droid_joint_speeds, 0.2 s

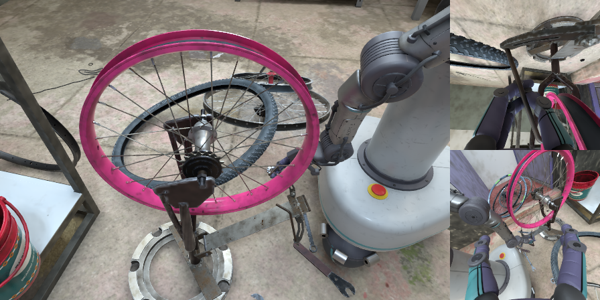R joints 132 53 25 125 23 -21 -16, 301 -88 674, 18 87 -47, 93 -31 -22, 83, tips 0 -50 96, 8 49 97, -8 49 97. L joints 46 -10 5 45 16 48 -104, 318 103 281, 72 3 -69, -4 100 0, 0, tips 0 -12 89, 8 5 93, -8 14 89. Torso joints 18. Camera 360 595 877, 11 -68 -73, -99 -15 -1

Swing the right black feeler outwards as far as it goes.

[0.01, 0.00, 0.00, 0.00, 0.00, 0.00, 0.00, 0.00, 0.000, 0.000, 0.000, 0.000, 0.000, 0.000, 0.000, 0.000, 0.000, 0.08, -0.03, 0.01, 0.24, 0.00, 0.16, 0.03, 0.99, 0.000, 0.000, 0.000, 0.000, 0.000, 0.000, 0.000, 0.000, 0.000, 0.000]
